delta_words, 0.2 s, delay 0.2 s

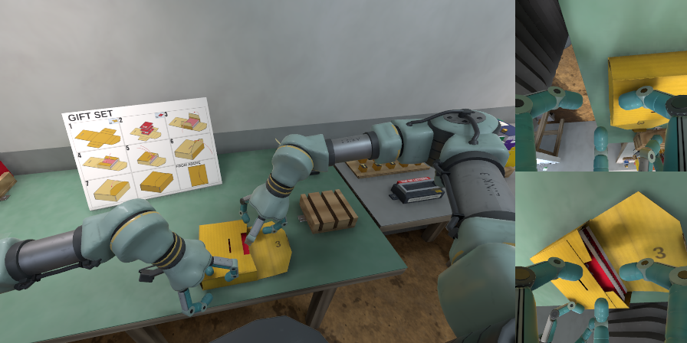R -11 490 369, -37 93 -7, 61 19 -77, 48, tips 0 -32 133, 28 16 133, -27 16 133. L -87 506 244, 43 90 8, -55 18 82, 47, tips 0 31 133, 28 -16 133, -28 -16 132. Base. Camera 555, 0 62 78, 100 0 0

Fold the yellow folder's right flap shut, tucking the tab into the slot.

R right 68 down 34 away 26 tipaway 1 tipright 7t500499500i500501500m500500500 L down 3 near 1 tipnear 1 open 2t500502502i499500499m500501500 B500500500
